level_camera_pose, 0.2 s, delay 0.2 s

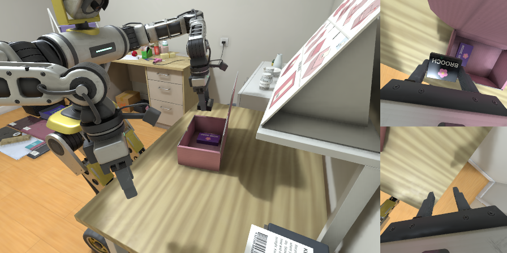R -129 312 292, 16 98 -7, 37 -13 -92, 45. L 56 338 729, 17 99 2, -22 6 -97, 69. Base. Camera 473, -1 52 85, 100 1 0
R468578323516598493537487408045 L514585432517599502478506403069 B500500500

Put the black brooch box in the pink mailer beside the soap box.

R468578323516598493537488408045 L512585406515599498475502403066
